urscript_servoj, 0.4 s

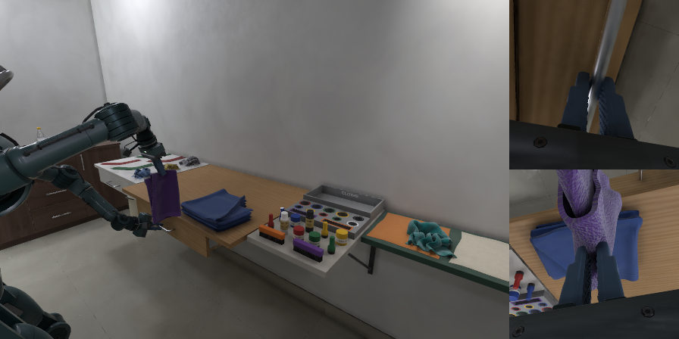R joints 114 22 -111 87 -83 72 -118, 558 -87 1088, 31 0 -95, -1 100 0, 8. L joints 61 14 -122 56 -12 -45 -141, 630 133 734, 88 0 -47, -47 1 -88, 12. Torso joints 438. Base. Camera 33 -1056 1403, 72 64 -29, 66 -75 -1
servoj([1.9947, 0.3914, -1.9408, 1.5132, -1.4462, 1.2516, -2.0674]) # right
rq_move(237) # right
servoj([1.0563, 0.2373, -2.1280, 0.9740, -0.2037, -0.7927, -2.4600]) # left
rq_move(228) # left
set_torso([0.438])
set_base([0.000, 0.000, 0.0000])

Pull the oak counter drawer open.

servoj([1.9981, 0.3936, -1.9410, 1.5210, -1.4477, 1.2522, -2.0615]) # right
rq_move(245) # right
servoj([1.0603, 0.2579, -2.1331, 1.0286, -0.2137, -0.8323, -2.4683]) # left
rq_move(255) # left
